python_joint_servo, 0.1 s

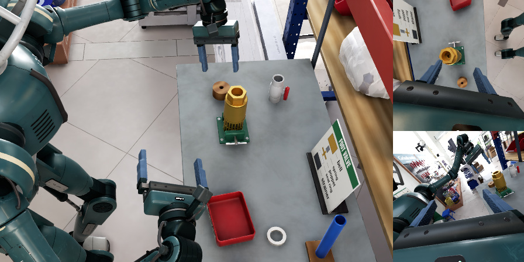R joints 35 38 2 102 -53 89 -23, 416 -196 315, -5 100 -7, 92 2 -38, 110. L joints 79 32 -50 81 -97 103 -65, 554 153 237, 12 -34 -93, -92 30 -23, 75. Torso joints 402. Camera 432 -702 1071, 4 61 -79, 100 -6 1
right.servo_j([0.605, 0.671, 0.030, 1.778, -0.918, 1.553, -0.395])
right.gripper.move(0.110)
left.servo_j([1.379, 0.550, -0.866, 1.405, -1.688, 1.792, -1.143])
left.gripper.move(0.075)
torso.move(0.402)

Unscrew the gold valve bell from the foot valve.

right.servo_j([0.601, 0.670, 0.031, 1.777, -0.919, 1.554, -0.399])
left.servo_j([1.565, 0.367, -1.144, 1.118, -1.697, 1.830, -1.292])
torso.move(0.403)
